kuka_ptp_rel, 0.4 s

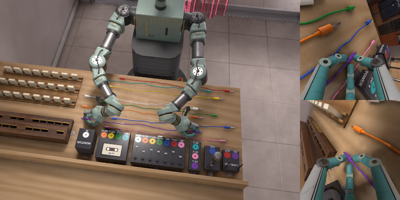R joints 85 18 -93 55 106 -142 -2, 639 -334 17, 0 -73 -68, 0 68 -73, 19, tips 0 -18 146, 16 7 146, -15 7 146. L joints 88 10 -102 50 114 -141 2, 637 275 18, -1 73 -68, -1 68 73, 20, tips 0 19 147, 15 -7 146, -16 -7 146. Torso joints 226. Base. Camera 1320 91 1511, -49 -5 -87, -13 99 1

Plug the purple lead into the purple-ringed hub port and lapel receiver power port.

R: PTP_REL {A1 0.02, A2 0.07, A3 -0.01, A4 0.13, A5 0.06, A6 -0.03, A7 0.08}
R: GRIP(23.5)
R: SET_index({index_x 0.1, index_y 0.9, index_z 0.0})
R: SET_middle({middle_x -1.2, middle_y 1.7, middle_z 0.1})
L: PTP_REL {A1 0.05, A2 0.02, A3 -0.05, A4 0.12, A5 0.12, A6 -0.07, A7 0.14}
L: GRIP(0.0)
L: SET_thumb({thumb_x 0.0, thumb_y -2.6, thumb_z 0.4})
L: SET_index({index_x -18.9, index_y 11.2, index_z -10.5})
L: SET_middle({middle_x 19.0, middle_y 10.7, middle_z -10.1})
